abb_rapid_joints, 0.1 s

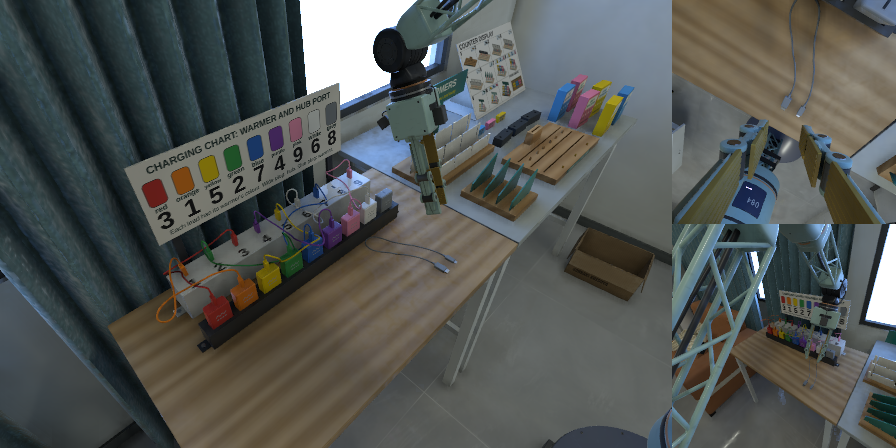R joints -3 44 90 4 72 -20, 730 61 182, -44 4 -90, 30 -93 -20, 46. Torso joints 90. Camera 370 715 744, 55 -51 -66, -69 -72 -2
MoveAbsJ [-3.1,43.6,90.1,4.1,72.4,-19.5], vmax, fine, tool0;
g_MoveTo 45.9;
Set_torso [89.9];

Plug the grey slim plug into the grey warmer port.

MoveAbsJ [-3.3,46.9,89.5,1.7,76.5,-11.0], vmax, fine, tool0;
